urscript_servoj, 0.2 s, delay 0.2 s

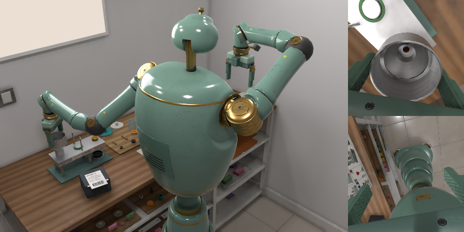R joints 125 8 -96 96 -90 104 -128, 347 26 499, 0 0 -100, 0 -100 0, 110. L joints -48 15 109 76 92 -131 -108, -281 623 208, 0 0 -100, -81 -59 0, 90. Torso joints 485. Base. Camera -807 -841 1113, 58 66 -48, 74 -67 -3
servoj([2.1810, 0.1483, -1.6825, 1.6831, -1.5710, 1.8077, -2.2267]) # right
rq_move(0) # right
servoj([-0.8451, 0.2606, 1.9100, 1.3214, 1.6030, -2.2917, -1.8875]) # left
rq_move(47) # left
set_torso([0.485])
set_base([0.000, 0.000, 0.0000])

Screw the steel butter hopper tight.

servoj([-0.8444, 0.2591, 1.9045, 1.3269, 1.5978, -2.2929, -1.8911]) # left
rq_move(12) # left
set_base([0.000, 0.000, 0.0001])
